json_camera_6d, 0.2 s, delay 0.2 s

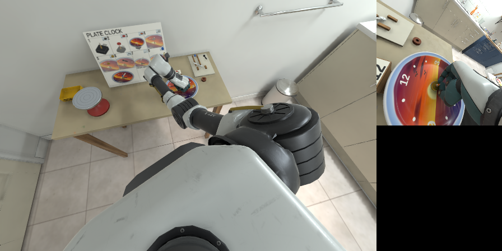R -34 -220 785, 0 42 91, 100 7 -4, 0, tips 11 45 102, 19 53 108, 6 45 63, -10 43 56, -22 42 51. Base. Head -35 65. Camera 1505, 0 -42 -91
{"arm": {"position": [-0.034, -0.220, 0.785], "rotation": [0.078, -0.903, 0.423, 0.997, 0.069, -0.037], "gripper": 0.000, "thumb": [0.011, 0.045, 0.102], "index": [0.019, 0.053, 0.108], "middle": [0.006, 0.045, 0.063], "ring": [-0.010, 0.043, 0.056], "little": [-0.022, 0.042, 0.051]}, "base": [0.000, 0.000, 0.000], "head": [-0.610, 1.133]}

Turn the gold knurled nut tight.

{"arm": {"position": [-0.040, -0.225, 0.788], "rotation": [-0.018, -0.905, 0.424, 1.000, -0.016, 0.008], "gripper": 0.000, "thumb": [0.017, 0.033, 0.106], "index": [0.018, 0.060, 0.106], "middle": [0.006, 0.045, 0.070], "ring": [-0.010, 0.042, 0.062], "little": [-0.021, 0.040, 0.056]}, "base": [0.000, 0.000, 0.000], "head": [-0.607, 1.131]}
